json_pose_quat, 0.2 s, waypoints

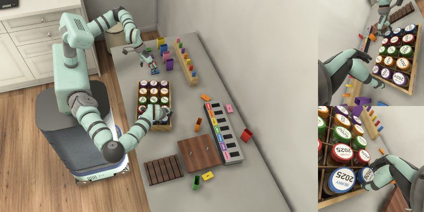R 475 -280 928, 0 0 -100, 86 50 0, 39, tips 12 10 104, 18 63 105, 3 62 105. L 447 -13 1052, 0 0 -100, -64 76 0, 72, tips 12 3 105, 18 -82 106, 3 -81 106. Base. Camera 243 -1007 2158, 15 55 -82, 97 -26 0
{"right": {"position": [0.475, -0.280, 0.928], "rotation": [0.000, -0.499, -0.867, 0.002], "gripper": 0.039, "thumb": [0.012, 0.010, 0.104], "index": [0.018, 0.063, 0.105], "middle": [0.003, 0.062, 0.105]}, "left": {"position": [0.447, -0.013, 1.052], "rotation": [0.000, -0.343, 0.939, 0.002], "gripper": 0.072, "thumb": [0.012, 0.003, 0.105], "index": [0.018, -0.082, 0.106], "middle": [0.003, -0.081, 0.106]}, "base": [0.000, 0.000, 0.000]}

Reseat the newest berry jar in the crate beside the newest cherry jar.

{"right": {"position": [0.474, -0.280, 0.927], "gripper": 0.024, "thumb": [0.015, 0.032, 0.100], "index": [0.017, 0.047, 0.101], "middle": [0.003, 0.055, 0.103]}, "left": {"index": [0.018, -0.081, 0.105]}}
